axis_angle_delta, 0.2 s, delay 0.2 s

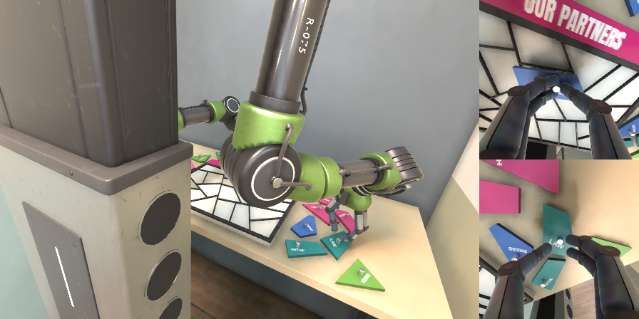R 324 -335 851, 0 0 -100, -45 -89 0, 21, tips 0 -20 145, 12 18 146, -12 18 146. L 443 37 874, 2 -1 -100, 23 -97 1, 1, tips 0 9 145, 12 -9 147, -12 -9 146. Base. Camera -284 -296 1267, 83 40 -40, 46 -88 8

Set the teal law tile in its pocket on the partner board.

right position: 0.0 -0.1 -0.2; rotation: -0.79 -0.46 -0.41 0.1; gripper: 2.1; thumb: 0.0 0.0 0.0; index: 0.0 0.0 0.0; middle: 0.0 0.0 0.0
left position: -0.6 0.0 -1.1; rotation: 0.12 0.27 -0.96 1.6; gripper: 0.0; thumb: 0.0 -0.3 -0.1; index: 0.0 0.3 -0.1; middle: 0.0 0.1 0.0
base: 0.0 0.0 0.0
